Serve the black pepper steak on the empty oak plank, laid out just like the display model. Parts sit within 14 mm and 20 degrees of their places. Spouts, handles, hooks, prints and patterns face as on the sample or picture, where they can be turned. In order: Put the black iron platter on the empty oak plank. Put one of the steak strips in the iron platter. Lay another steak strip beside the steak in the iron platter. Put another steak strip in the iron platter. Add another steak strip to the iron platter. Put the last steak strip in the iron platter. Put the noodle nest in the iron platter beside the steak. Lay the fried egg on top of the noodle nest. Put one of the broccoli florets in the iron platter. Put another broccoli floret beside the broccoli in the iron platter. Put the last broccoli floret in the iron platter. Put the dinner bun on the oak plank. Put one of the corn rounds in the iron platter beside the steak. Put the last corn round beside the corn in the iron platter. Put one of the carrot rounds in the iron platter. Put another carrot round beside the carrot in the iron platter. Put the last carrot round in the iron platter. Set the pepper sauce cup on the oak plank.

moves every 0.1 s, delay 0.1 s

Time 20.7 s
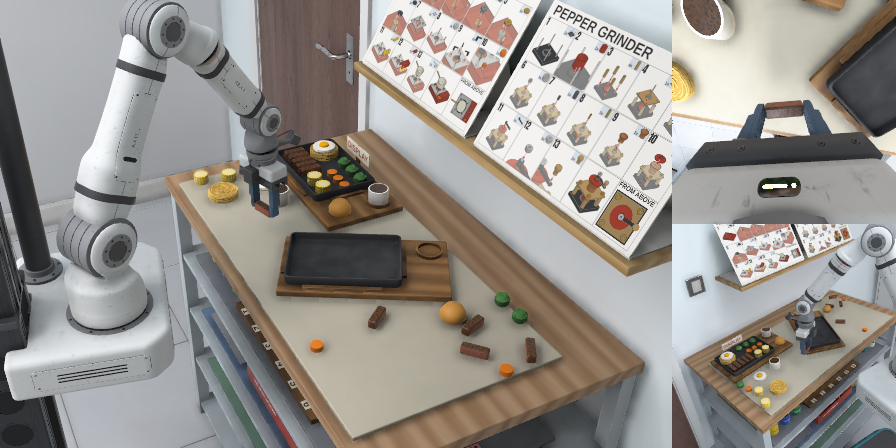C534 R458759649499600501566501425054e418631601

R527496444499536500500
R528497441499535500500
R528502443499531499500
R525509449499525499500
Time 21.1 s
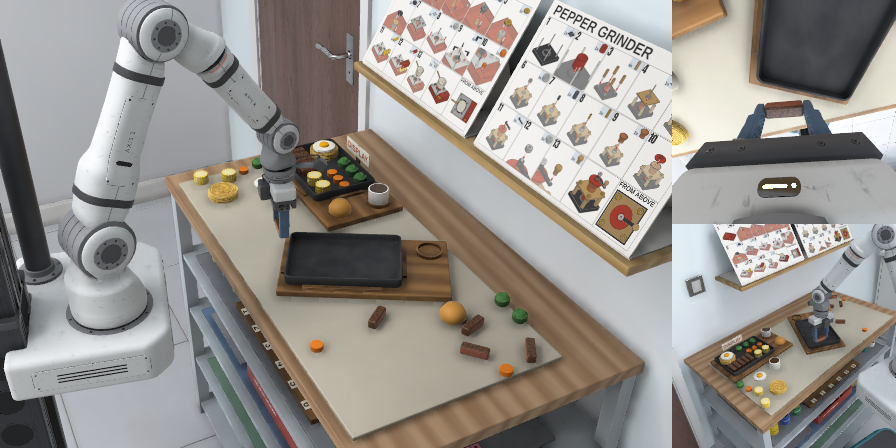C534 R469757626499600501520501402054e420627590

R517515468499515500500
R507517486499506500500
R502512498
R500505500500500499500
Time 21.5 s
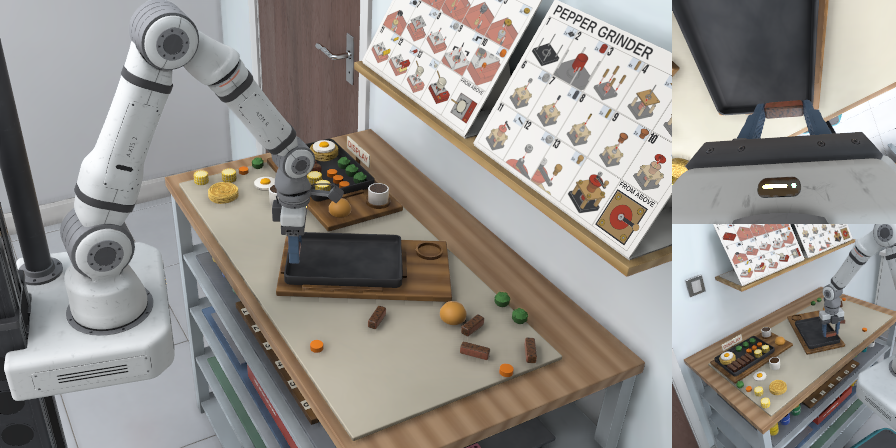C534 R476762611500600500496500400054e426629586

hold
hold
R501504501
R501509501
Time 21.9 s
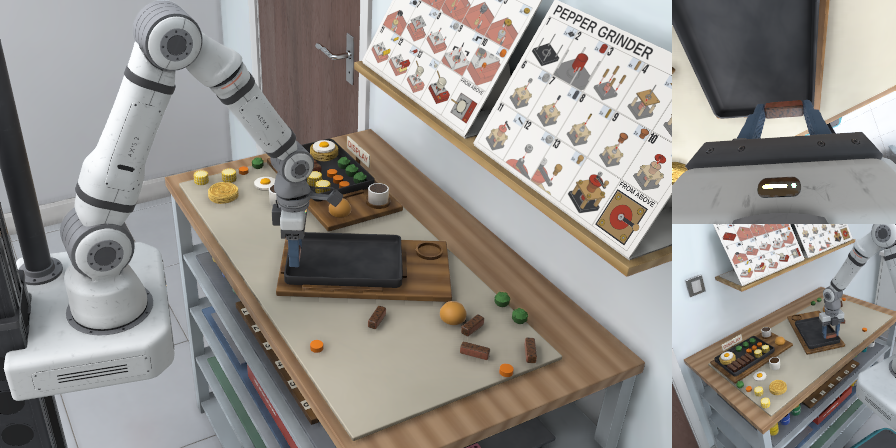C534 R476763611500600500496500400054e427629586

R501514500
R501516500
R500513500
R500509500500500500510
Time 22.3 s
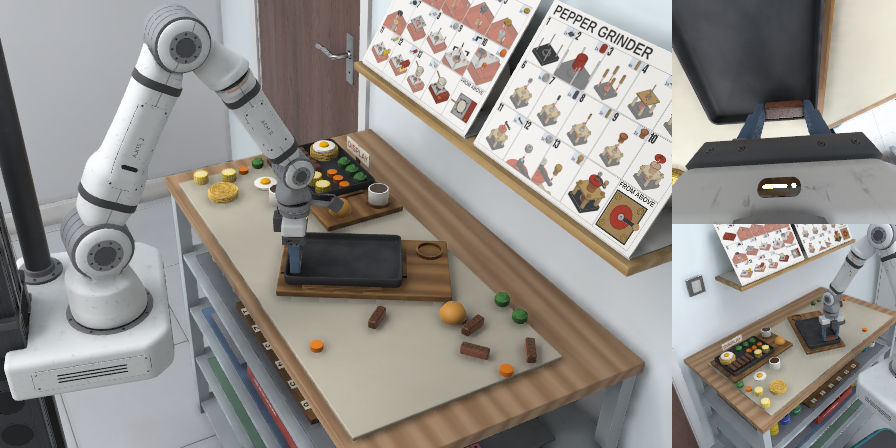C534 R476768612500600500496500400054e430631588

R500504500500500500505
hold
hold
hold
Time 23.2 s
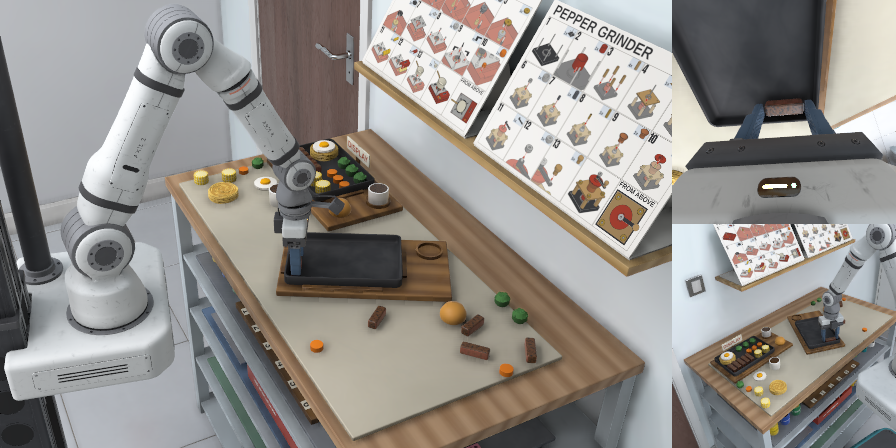C534 R477767612500600500496500400059e430631587

R549473480499511492500
R560484475498513490504
R566493473497516489500
R567497472496518488504
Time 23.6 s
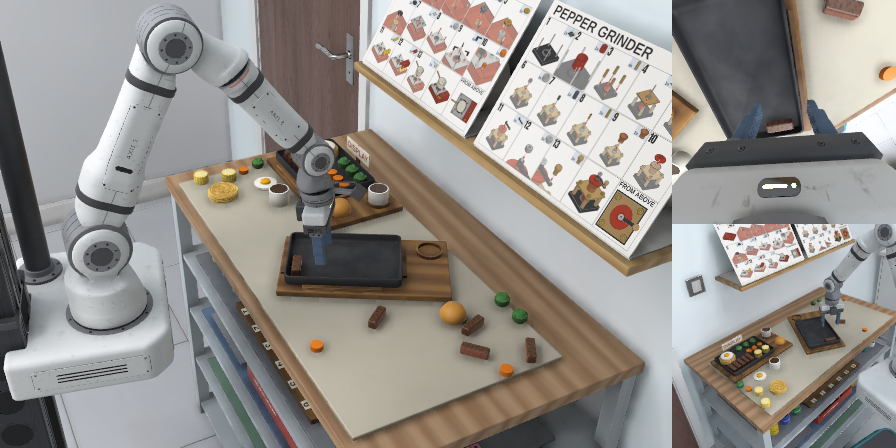C534 R494756604510599499482500402065e429629582

R567500472495519487500
R567502473495519486503
R567504473494519487500
R567504472493518488500
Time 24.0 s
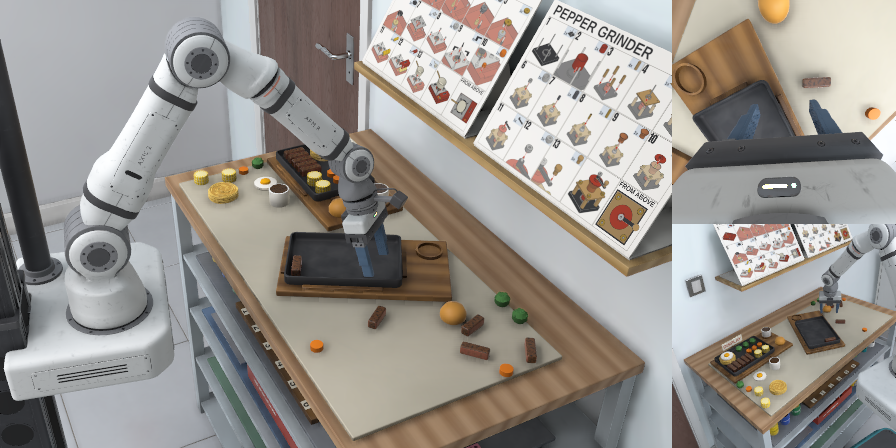C534 R522756592525596488457500410072e441636581

R566506471493517489500
R565509471493515490500
R558514472494512492500
R548518474495509494503
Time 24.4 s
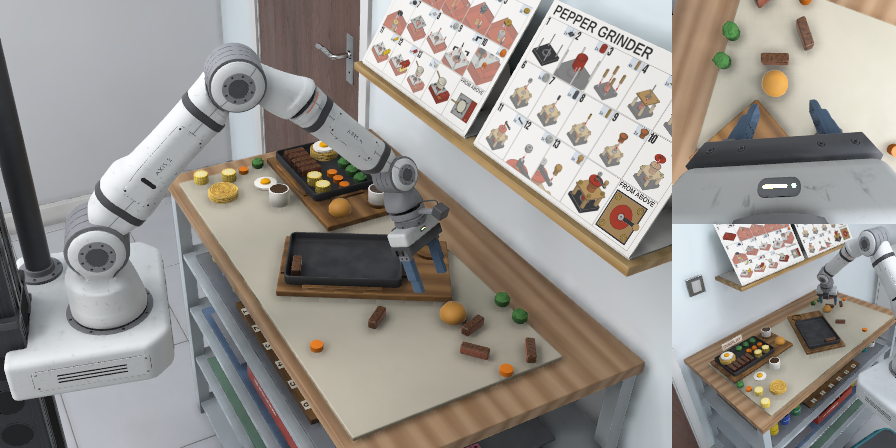C534 R548758580534590472437500422072e456648581

R532518480497505496500
R518515487499502498500
R507509495
hold
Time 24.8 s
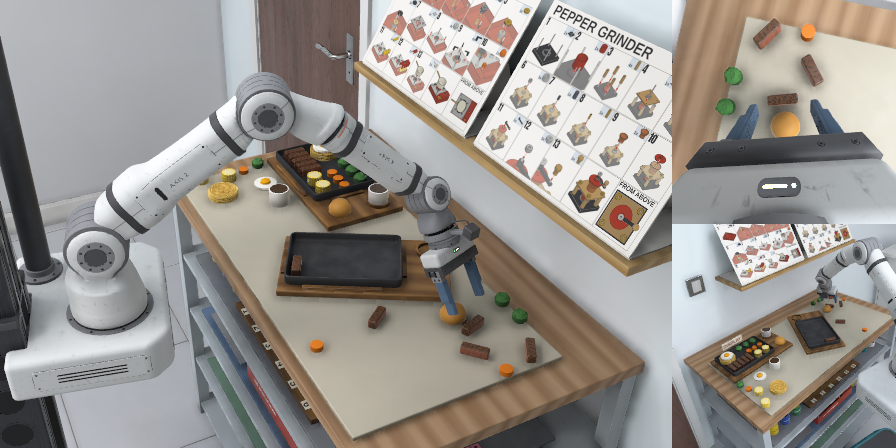C534 R563765572535587465430500428075e467659579

hold
hold
hold
hold
R502508499
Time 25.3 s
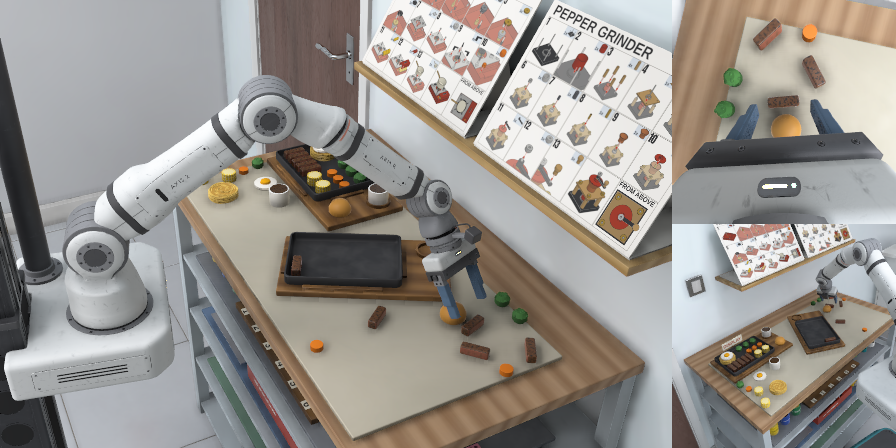C534 R563766572536587465430500428075e467660579

R504516498500499500500
R506521496
R507519494500499500478
R505512495
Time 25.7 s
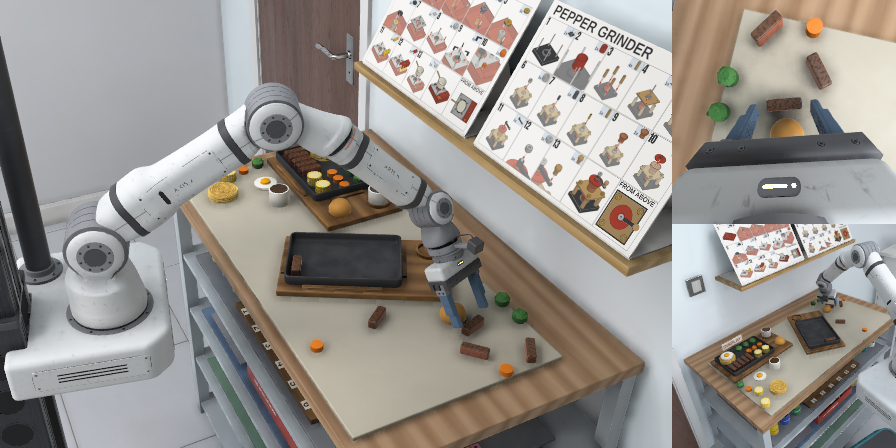C534 R565772571536587466431500428075e470663579

R502506497
hold
R500500500
hold
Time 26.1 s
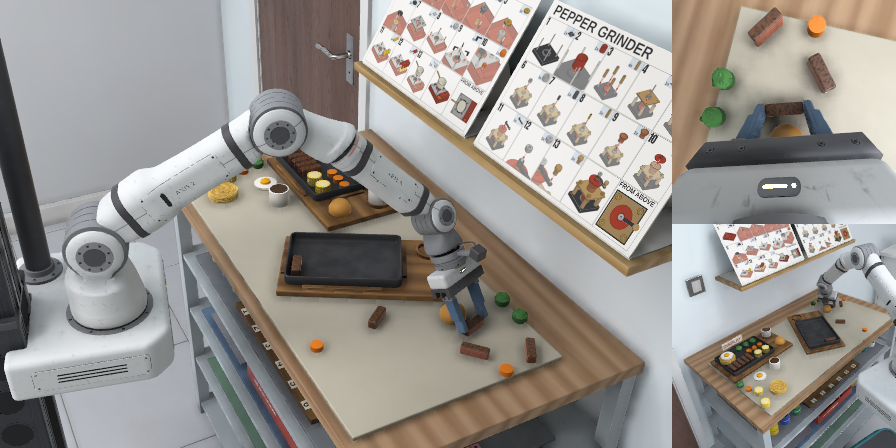C534 R566775569536587466431500427055e472666579

hold
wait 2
R500491500500500500496
R499480500
R495463502500499499500
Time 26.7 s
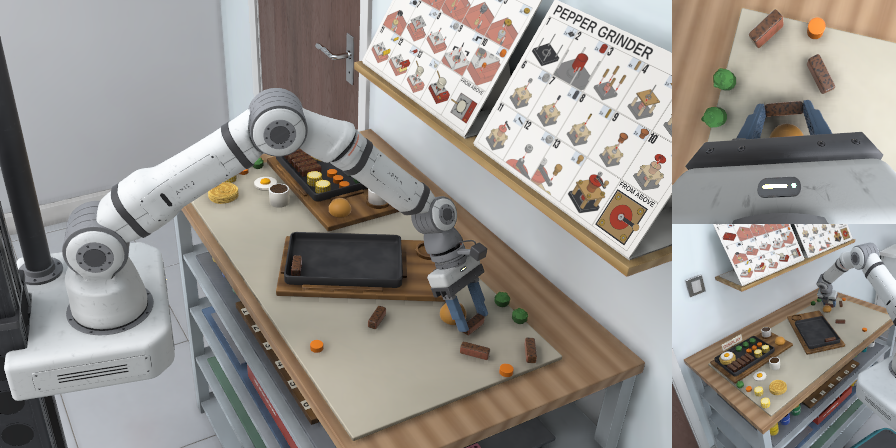C534 R566773569536587466431500427055e471666579

R488453505500496500500
R472455514500493500500
R456466522500490500500
R445479527500488500500
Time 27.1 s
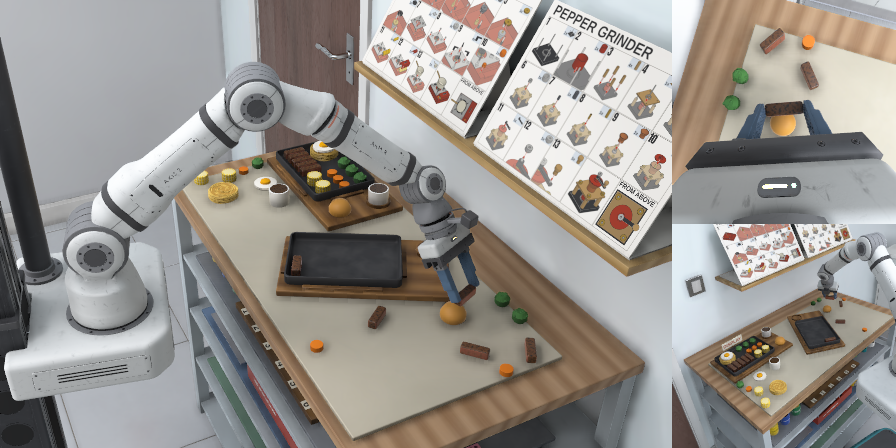C534 R559756573539586468437500423055e462653578

R441487529500486501500
R440494529500485501506
R440498529500484501500
R440501530500483500506
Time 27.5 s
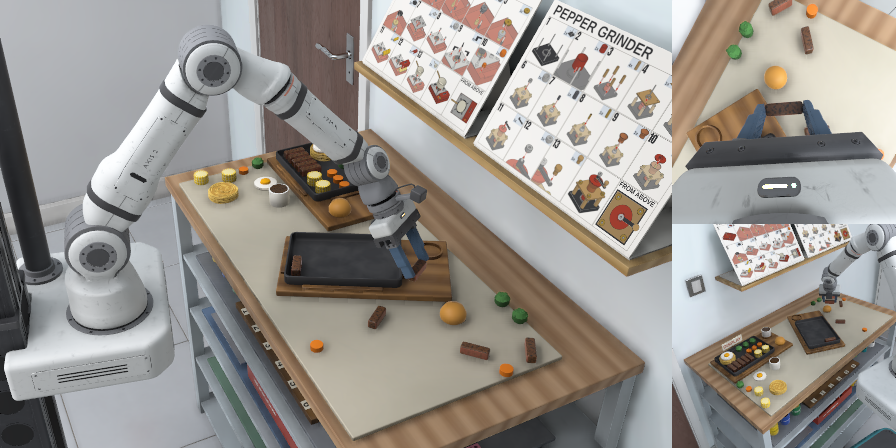C534 R535751585545586477453500412054e444638581

R440502530500483500500
R440503530500483501500
R440504530500484501500
R440507530500485501500
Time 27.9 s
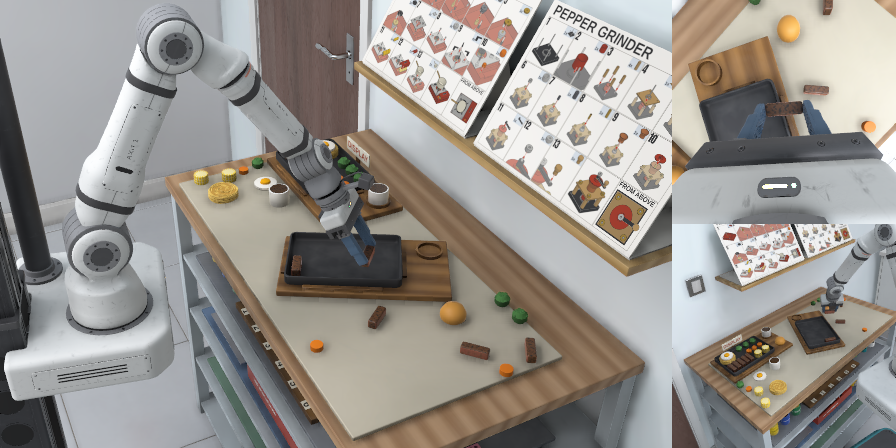C534 R510751598549586488476500403054e428629582

R441509530500487500500
R448514527501489500500
R457517522501492500500
R475519513500495501500
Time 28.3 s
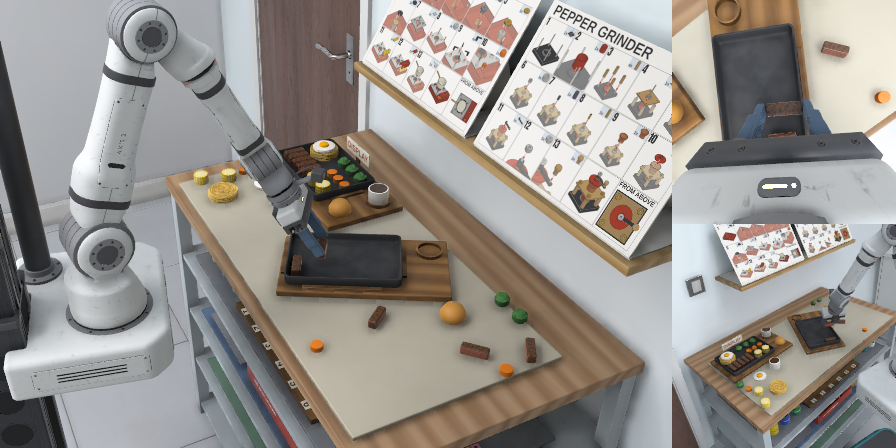C534 R488755609550586497493500400054e417625584

R490518506
R499512501
hold
hold
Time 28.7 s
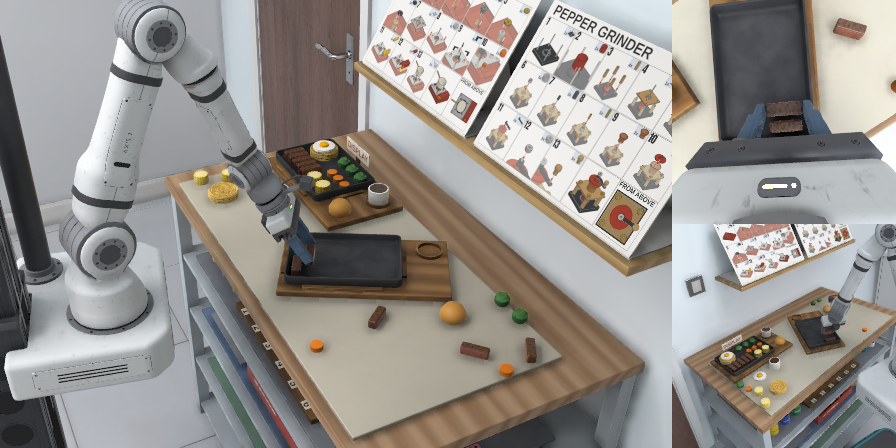C534 R483761611550587498496500400054e419627588

hold
R500505500
R499511500
R499516500501499500500
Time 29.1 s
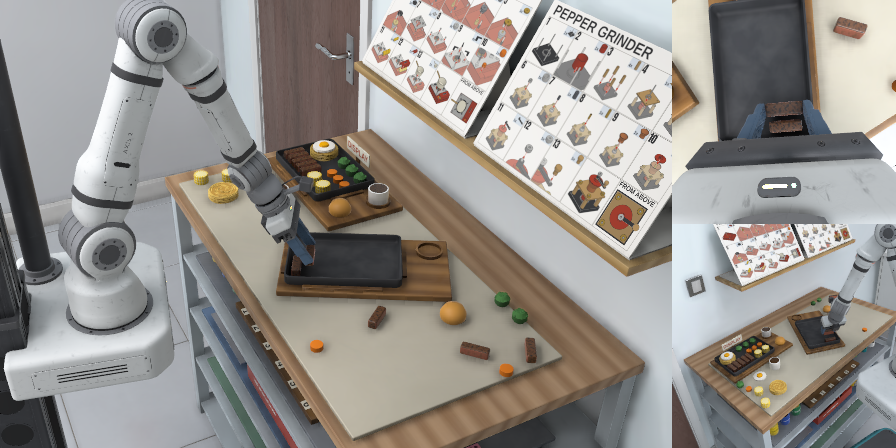C534 R483762611550587498496500400054e419627588

R500518501
R500515500
R500510500500500499510
R500504500500500499505
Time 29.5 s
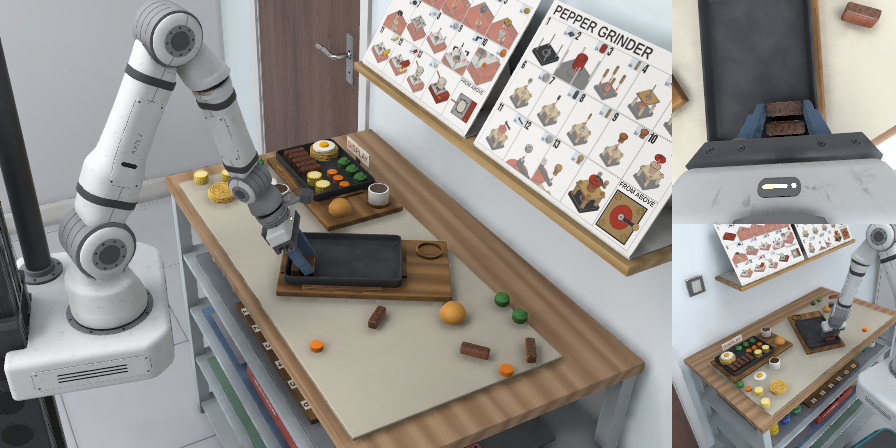C534 R483769611549587499496501400054e425630592

hold
hold
hold
hold
R499491500
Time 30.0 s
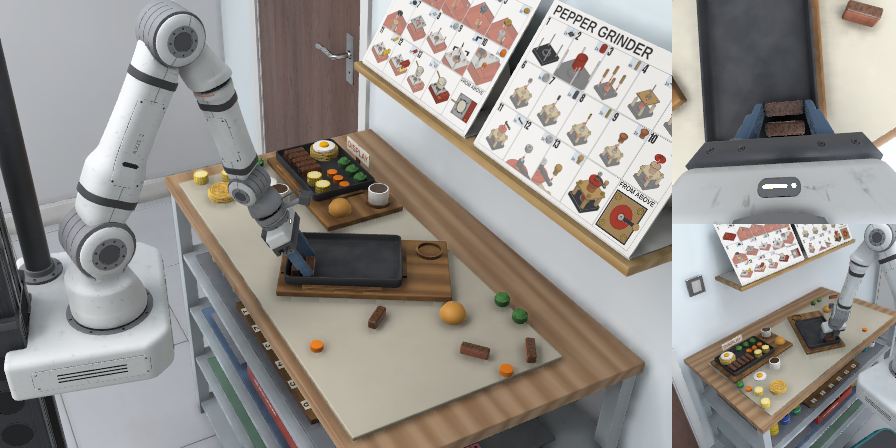C534 R483769611550587499496501400059e426631593

R500481498499500501500
R505476493499502503503
R511478488500504505500
R514480486501505506500
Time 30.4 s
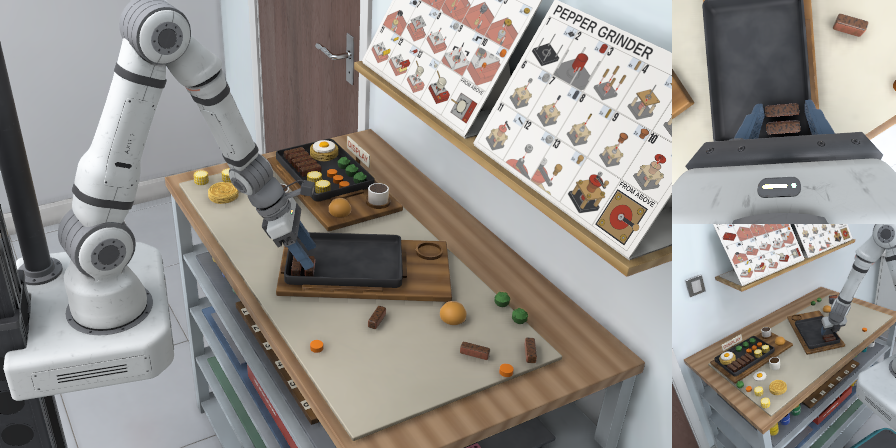C534 R484762610548588497495500400062e421628589

R514481485500505507505
R517487482500506508500
R521495478501508510500
R524500476502509512500
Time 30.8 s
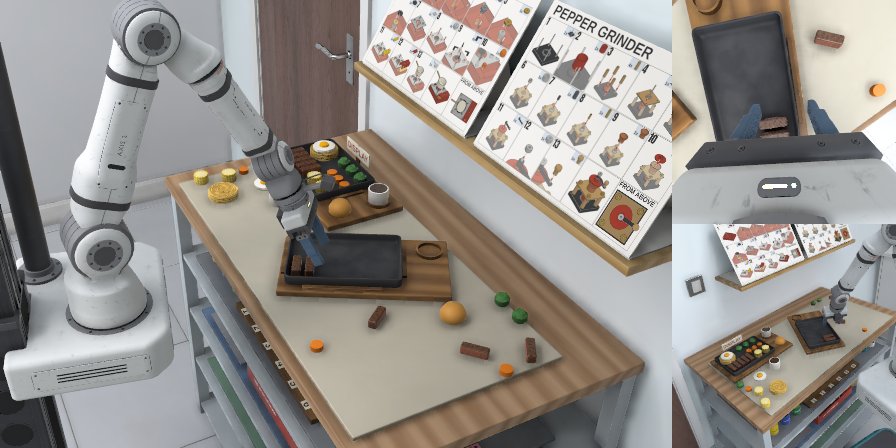C534 R491755603539592495486500401067e419625582

R525501475503508512506
R533503468504511515500
R543508458505515519500
R546516456506515519500
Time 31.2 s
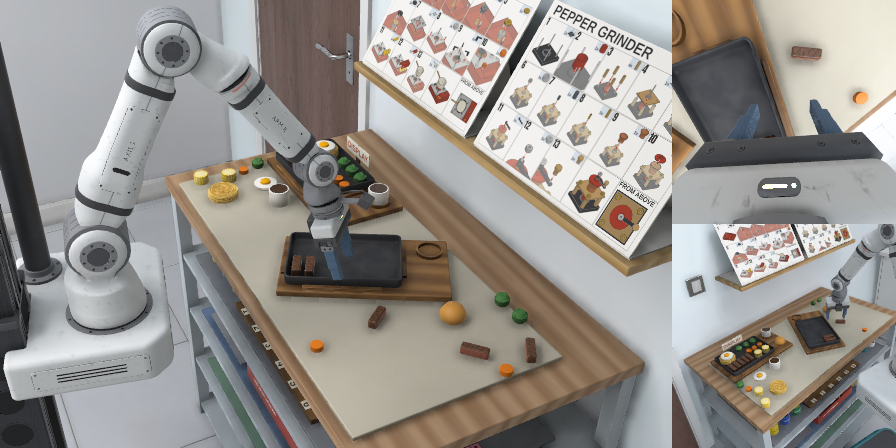C534 R504756590519598495471500404073e429629578

R540522461506512515500
R525523475503507509500
R511521489501503504500
R502514498
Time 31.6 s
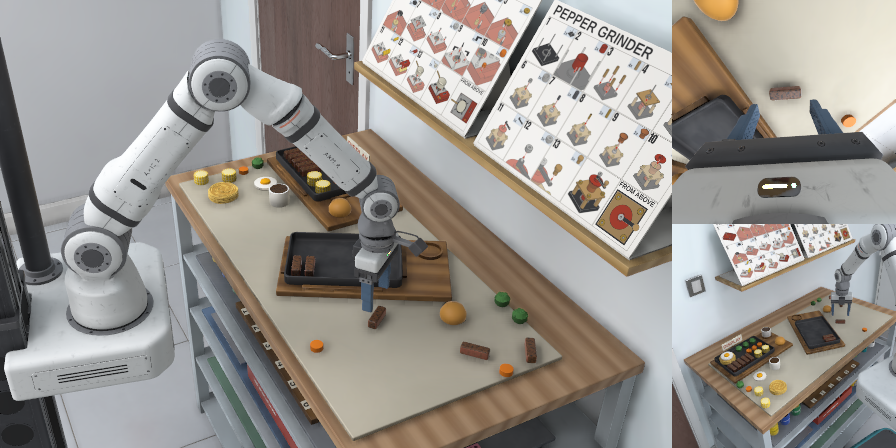C534 R518765576500600500457500410073e449640571

hold
hold
hold
R501507499
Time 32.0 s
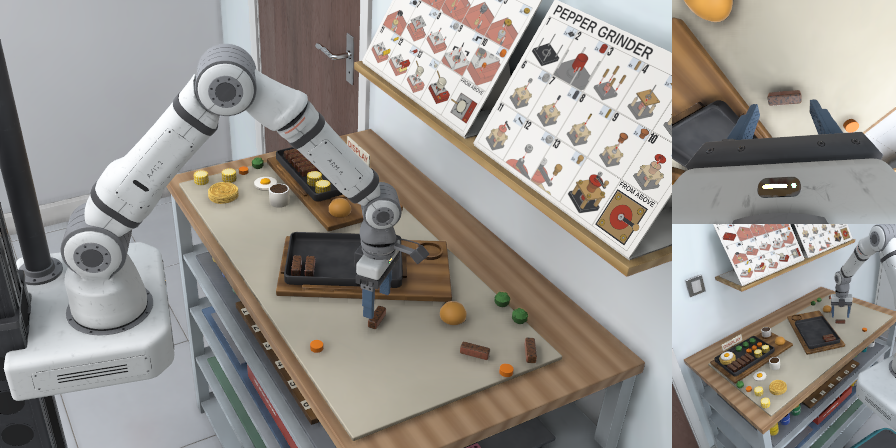C534 R518768576500600500457500410073e452643571

R501515497
R501521498
R500519499500500500480
R500513500
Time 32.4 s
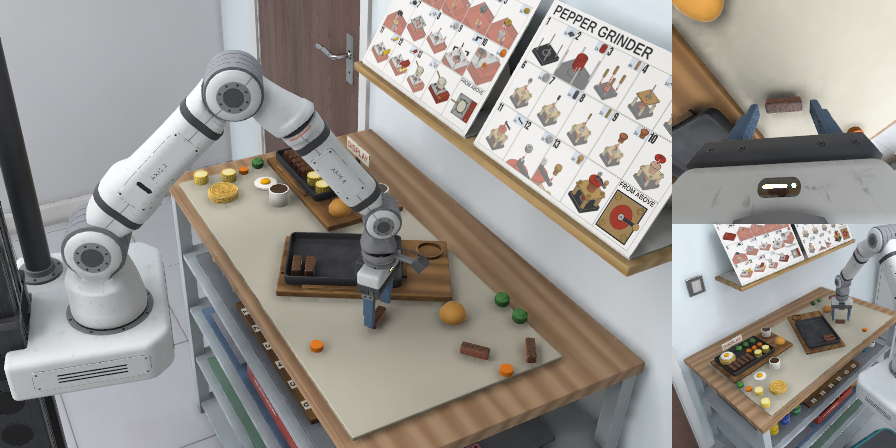C534 R518774576500600500457500410073e455645571

R500506500
hold
hold
hold
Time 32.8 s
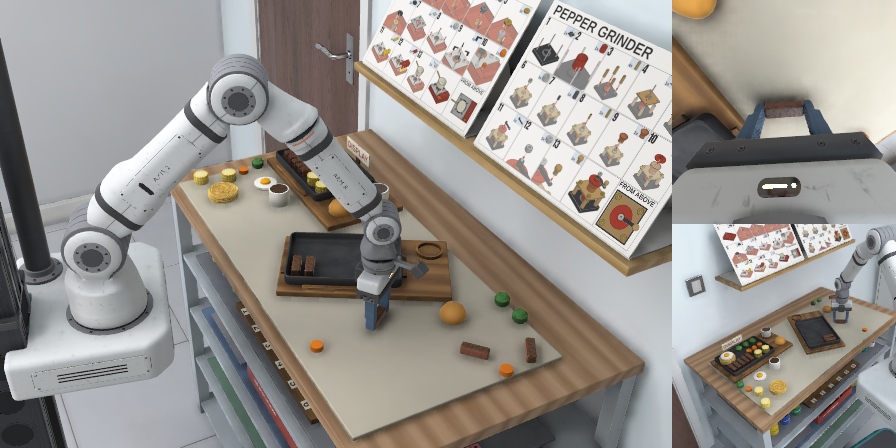C534 R518776576500600500457500410055e457647571

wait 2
R500492500500500500496
R498482502500499500500
R491470512500495499500
R483464524500491500500
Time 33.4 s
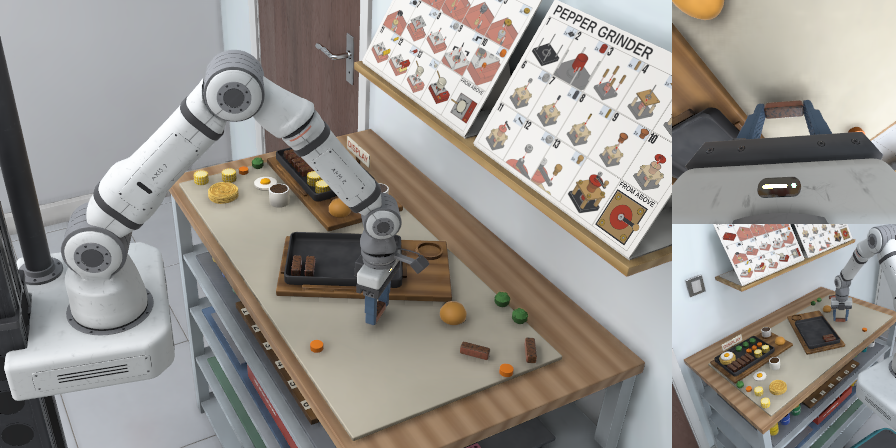C534 R518772576500600500458500409055e455645571

R474467537500486500506
R468476546500484501500
R463485552501483501506
R463491552501483500500
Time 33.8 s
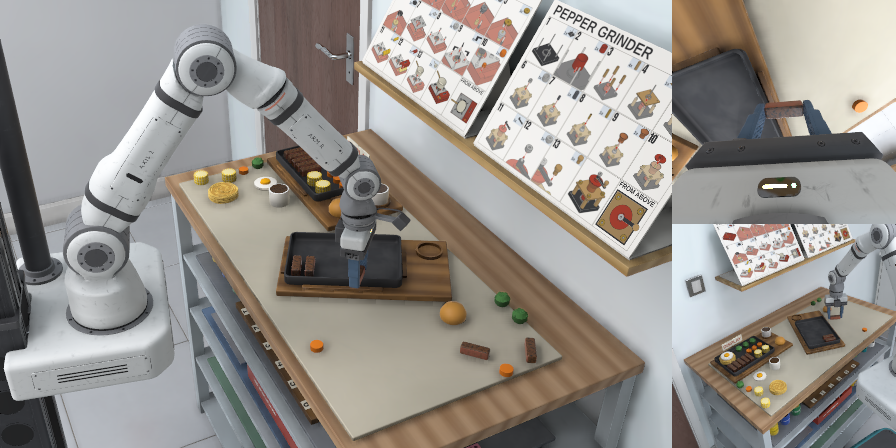C534 R507760592500600499477499403054e443636577

R467501546501486500500
R474510537500490501500
R485515523500494501500
R495516509
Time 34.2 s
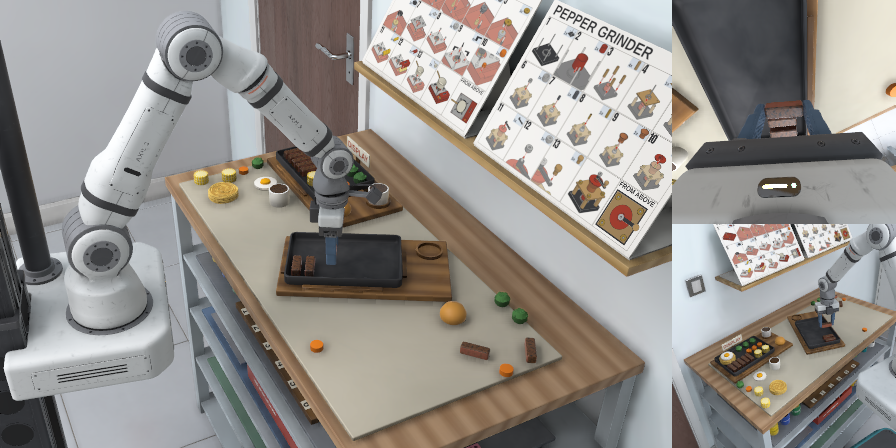C534 R495761610500600500495500400054e436633585

R499510501
hold
hold
hold
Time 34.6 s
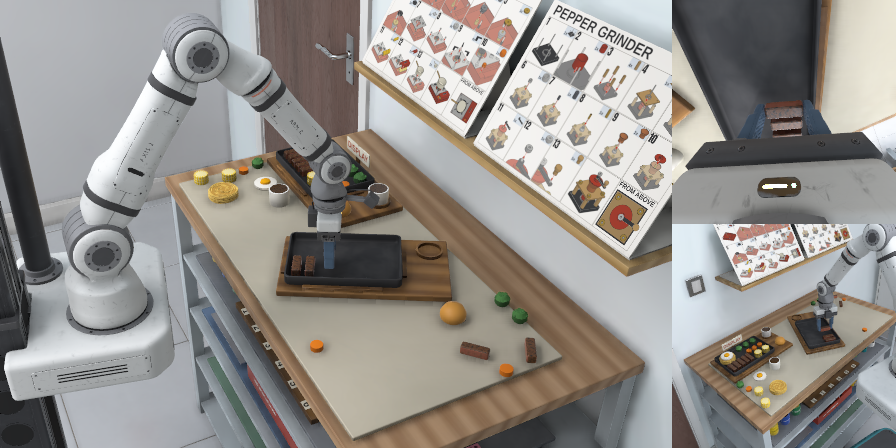C534 R494764611500600500496500400054e437635587

R503508499
R504515499
R504517500
R502513500500500500510
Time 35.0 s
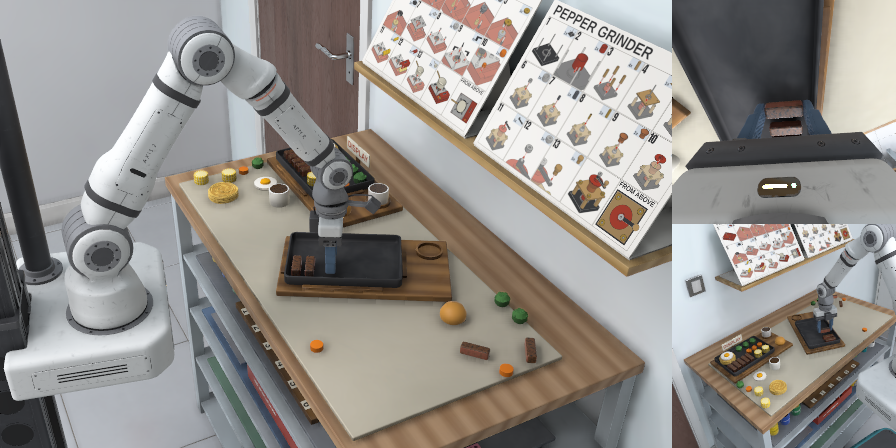C534 R495768611499600500496500400054e440636588

R500507500500500500505
R500503500
hold
hold
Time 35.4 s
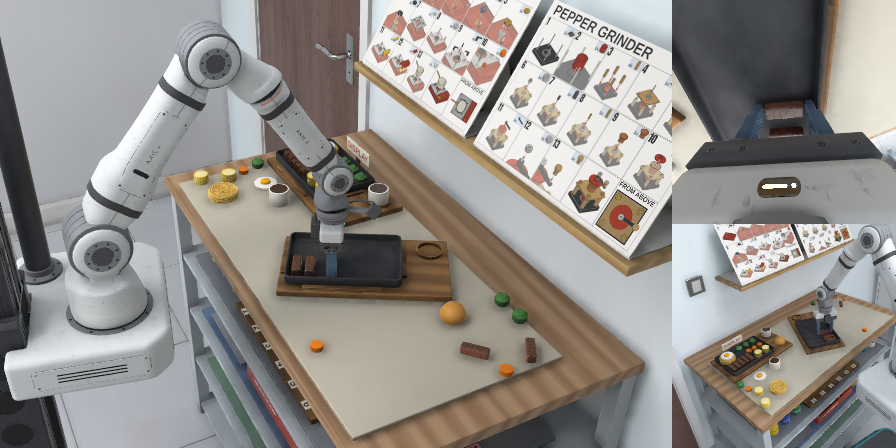C534 R495771611499600500496500400059e442638589

hold
R500490500
R502480498500500499500
R513469490500501497500
R528467480500501496503
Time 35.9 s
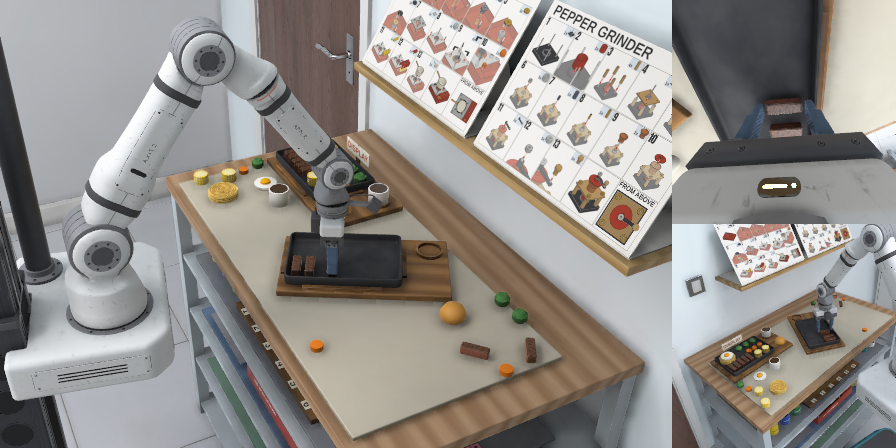C534 R496766610500600500496500400059e440637588

R544473470500501494500
R553484463500501492505
R557493460499501490500
R559496459499502489503
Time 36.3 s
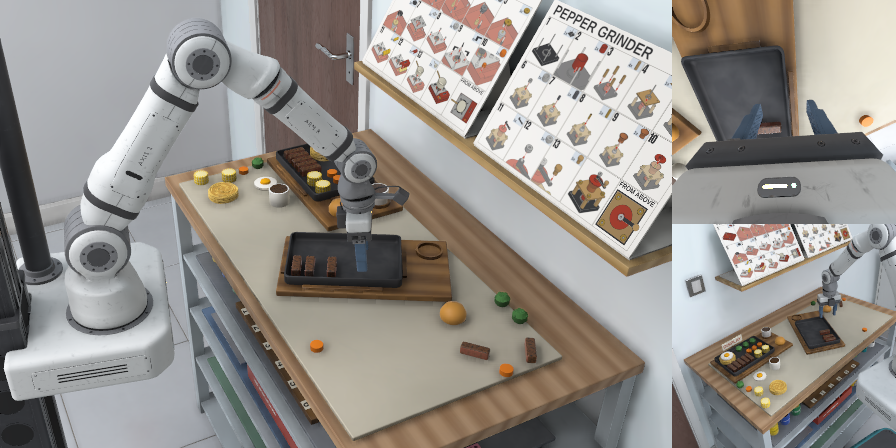C534 R514756597510600500494501400064e440635581

R559499459499502488500
R559500459499502488503
R559502460499502488500
R559502460499502487503
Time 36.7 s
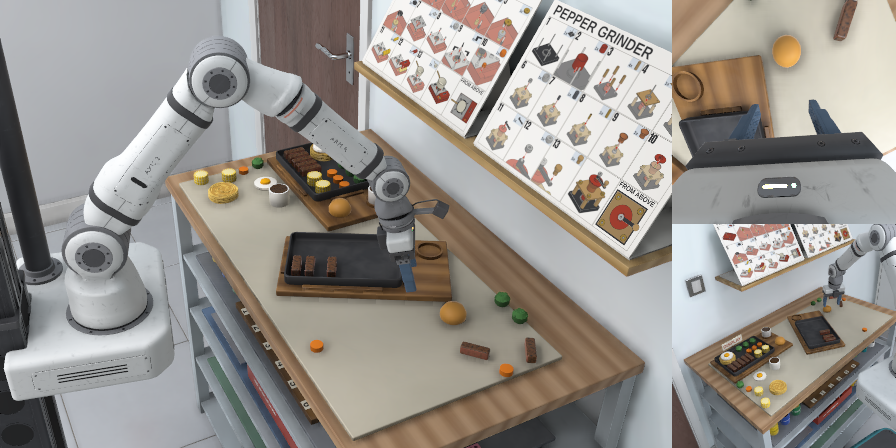C534 R538756580525597498492501400070e449640574

R559504460498502487500
R560505461498502488500
R560507463499501489500
R560509464499501490500
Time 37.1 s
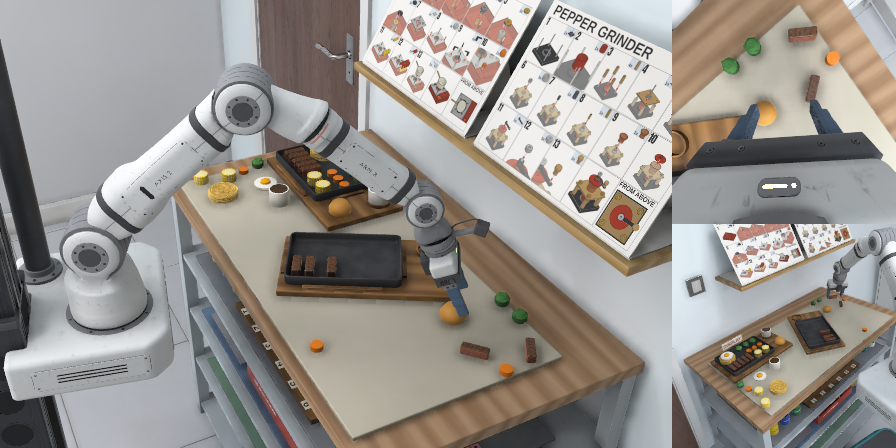C534 R562757564540591496489500401073e460649567

R555513469499501492500
R548517477499501494500
R534518487500501496500
R521515495
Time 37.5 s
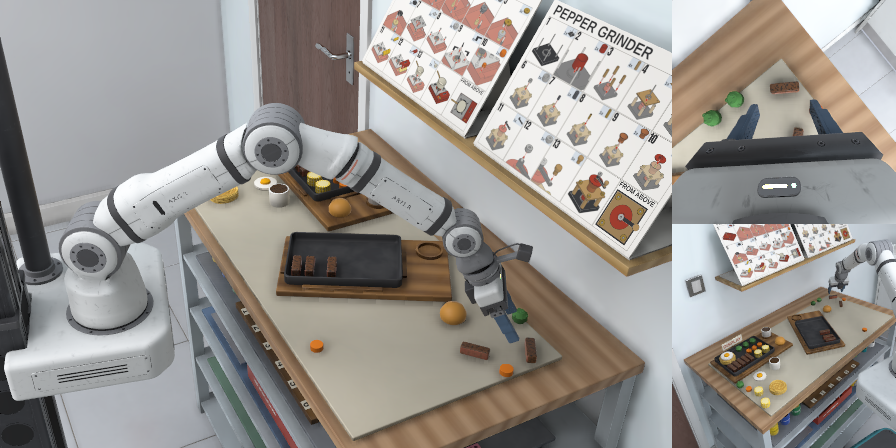C534 R583763552549587494488500401073e472665561

R509508500
R503503501
hold
hold
R504508500499499500500
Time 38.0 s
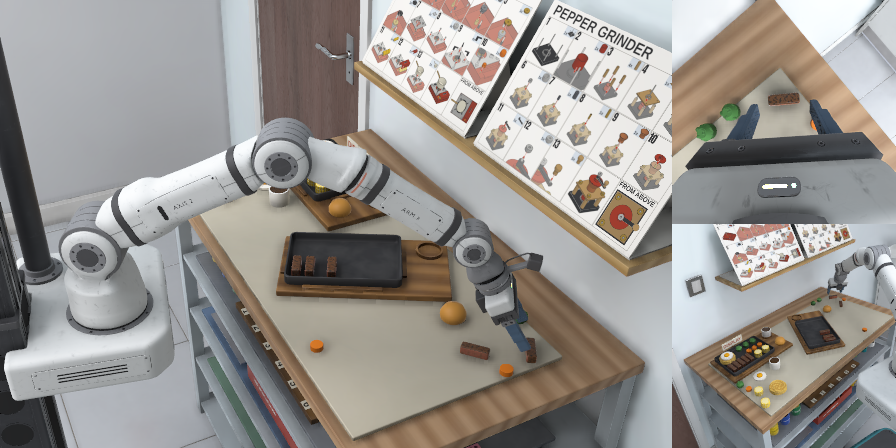C534 R587766552550587494488501401073e475671560

R508516501
R510521501500499500500
R510519500500499500480
R507512499
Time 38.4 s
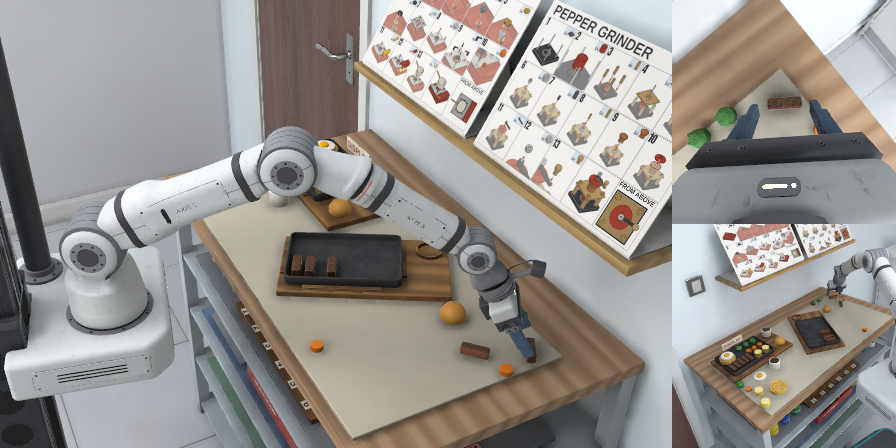C534 R590771552550587494489500401073e478676560

R504506499
hold
hold
hold
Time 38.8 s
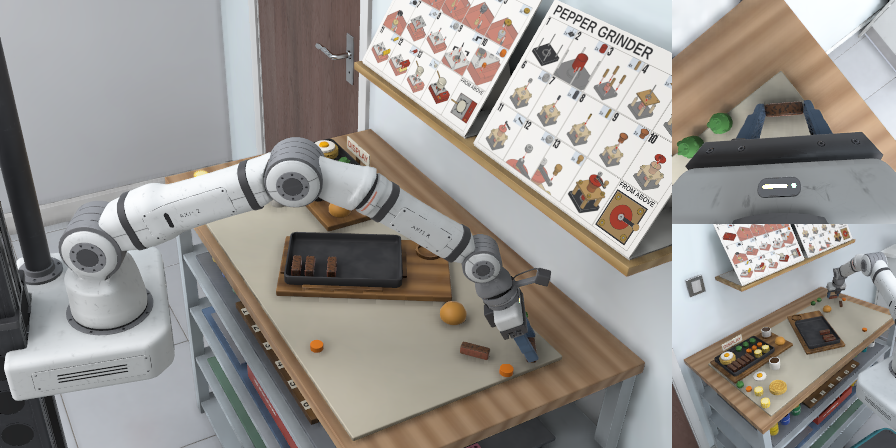C534 R592775552550587494489500401055e480680560

hold
R496493500500500500496
R489486502
R475477509
R462474517
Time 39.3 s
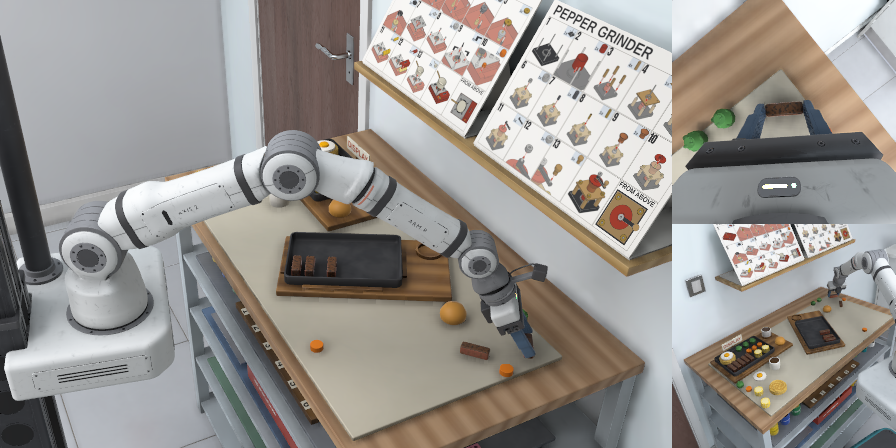C534 R589771552550587494489500401055e478677560

R451475524500500500506
R445480529500499500500
R443485531500499501506
R443488533500499501500
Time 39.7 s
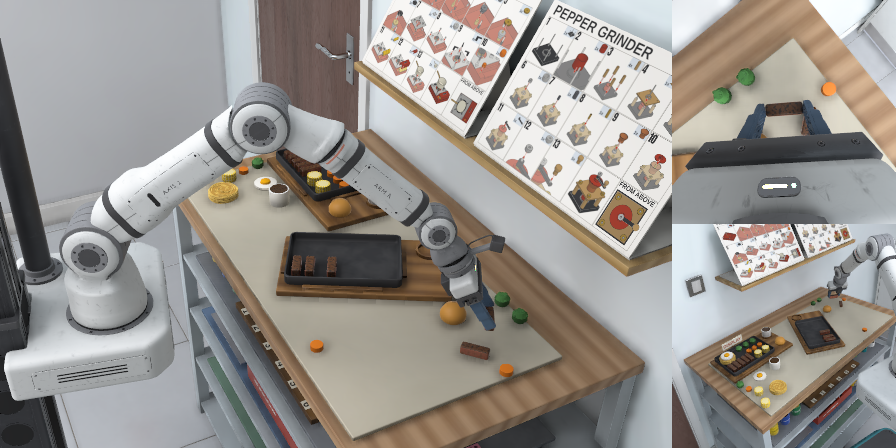C534 R569762562551586495490500400054e466657565

R443490534500499501500
R442492535500498500500
R442493534
R443494534
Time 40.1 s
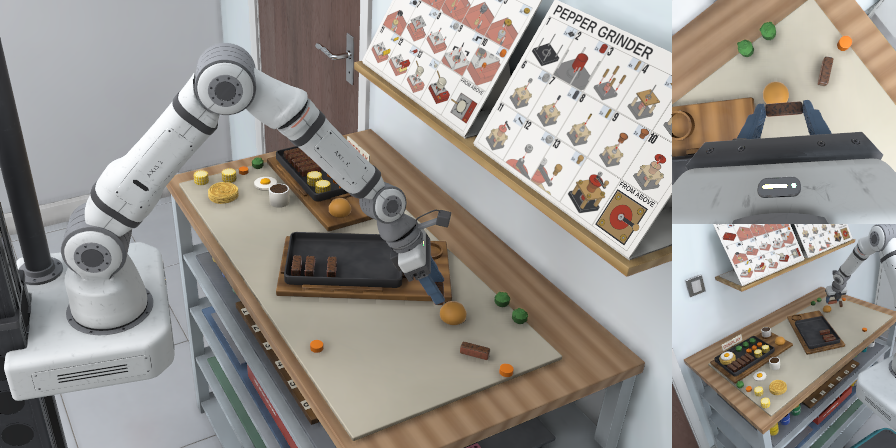C534 R546758576551586496492500400054e452642571

R443495535500499501500
R443496536
R443497536500498500500
R443497535
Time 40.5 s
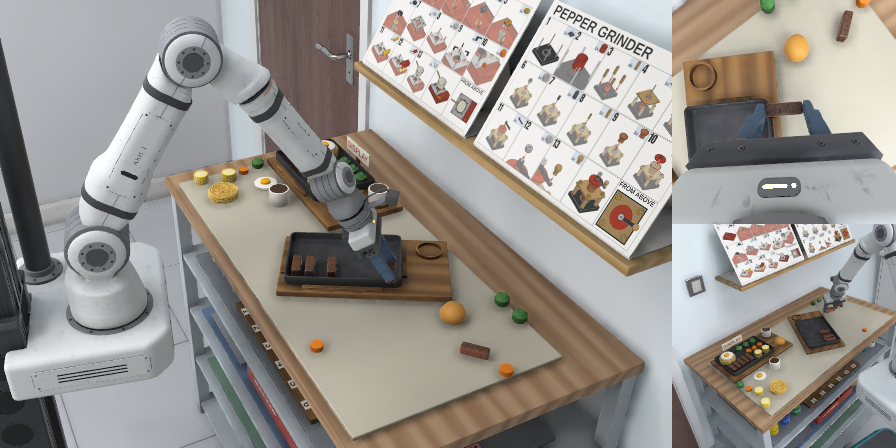C534 R522755591550586497493500400054e437633577

R443499535
R444501535501499500500
R449506532
R458510527
